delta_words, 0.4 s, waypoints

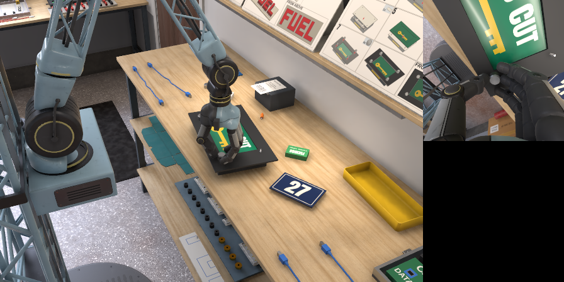R 14 792 1071, 0 100 0, 98 0 -19, 21, tips 0 -20 175, 30 15 176, 0 24 179, -30 13 176. Camera 869, -1 57 82, 100 2 0

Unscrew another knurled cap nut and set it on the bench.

R near 2 ccw 45 close 14t500508498i500500501m500489496r500501500
